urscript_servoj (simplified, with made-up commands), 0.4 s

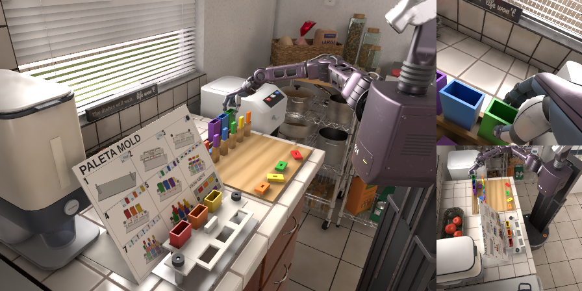R joints 109 91 -124 75 104 -35 16, 451 -558 93, 18 30 -94, 86 -52 0, 24, tips 12 20 105, 20 57 105, 6 56 106, -9 34 55, -18 33 50. Torso joints 729. Base. Camera 473 739 643, 2 -88 -48, -100 -4 3
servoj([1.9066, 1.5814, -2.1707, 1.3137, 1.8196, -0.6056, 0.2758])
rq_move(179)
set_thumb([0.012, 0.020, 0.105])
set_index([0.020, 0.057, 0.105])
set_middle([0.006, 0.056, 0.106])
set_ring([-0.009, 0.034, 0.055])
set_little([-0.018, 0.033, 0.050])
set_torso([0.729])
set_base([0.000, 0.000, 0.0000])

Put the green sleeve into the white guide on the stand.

servoj([2.0030, 1.6202, -1.9872, 1.3569, 1.6695, -0.8664, 0.3610])
rq_move(232)
set_thumb([0.014, 0.036, 0.101])
set_index([0.020, 0.051, 0.104])
set_middle([0.005, 0.047, 0.103])
set_ring([-0.009, 0.034, 0.053])
set_little([-0.018, 0.033, 0.048])
set_base([0.000, 0.000, 0.0001])
